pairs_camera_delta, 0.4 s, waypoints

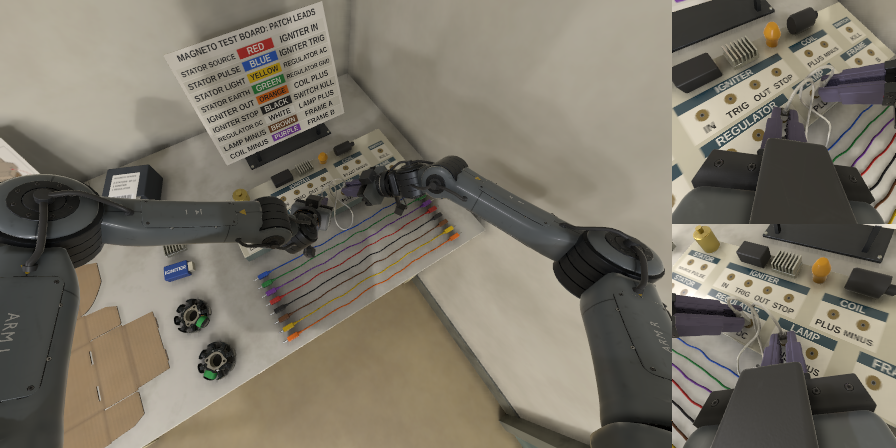R 36 -100 777, -68 0 73, 41 -83 38, 11. L -42 -60 759, 19 -38 90, 97 24 -11, 11. Base. Head -3 66. Camera 738, 0 -40 -92

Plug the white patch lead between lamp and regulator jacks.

R: position x=+5 y=+12 z=+9 rotation rx=-1.1 ry=+1.7 rz=-0.6 grip=-11 | L: position x=-3 y=+11 z=+6 rotation rx=-1.6 ry=-0.9 rz=+0.5 grip=-11 | base forward=+0 left=+0 turn_left=+0.0 | head pan=-0.1 tilt=+0.0
